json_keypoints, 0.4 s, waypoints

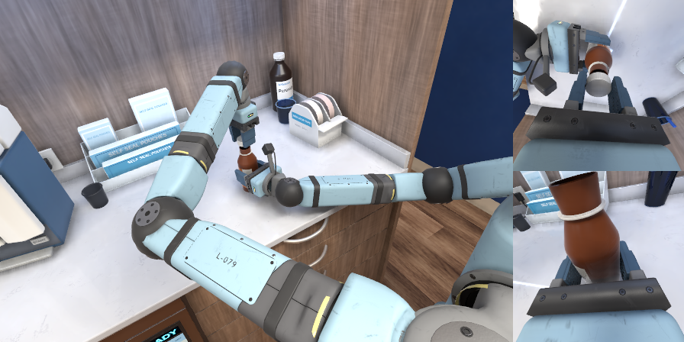R 711 187 978, 97 22 -9, 22 -98 0, 57. L 706 185 1095, 0 0 -100, 97 23 0, 37. Camera 45 447 1533, 72 -31 -62, -48 -87 -12
{"right": {"points": [593.9, 160.4, 989.0, 702.1, 224.2, 978.2, 719.0, 148.8, 978.4]}, "left": {"points": [705.3, 185.6, 1215.4, 733.5, 191.8, 1095.5, 678.1, 178.9, 1095.3]}}

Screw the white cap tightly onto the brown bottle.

{"right": {"points": [594.0, 160.3, 988.2, 703.3, 219.3, 977.2, 718.0, 153.5, 977.4]}, "left": {"points": [705.4, 185.9, 1192.1, 732.8, 191.2, 1072.1, 678.7, 179.6, 1072.0]}}
